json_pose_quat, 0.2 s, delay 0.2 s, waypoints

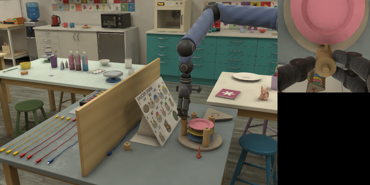R 646 -65 154, -1 0 -100, 0 100 0, 24, tips 0 -24 176, 15 23 178, -15 23 178. Base. Camera 312 1338 786, 37 -86 -34, -92 -39 -2
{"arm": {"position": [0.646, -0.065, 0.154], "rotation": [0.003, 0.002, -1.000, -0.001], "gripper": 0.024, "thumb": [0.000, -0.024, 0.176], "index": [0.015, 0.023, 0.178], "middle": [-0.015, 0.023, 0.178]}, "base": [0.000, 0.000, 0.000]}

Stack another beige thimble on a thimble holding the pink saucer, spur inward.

{"arm": {"position": [0.646, -0.065, 0.152], "rotation": [0.002, 0.003, -1.000, -0.001], "gripper": 0.031, "thumb": [0.000, -0.028, 0.176], "index": [0.015, 0.026, 0.178], "middle": [-0.015, 0.026, 0.178]}}
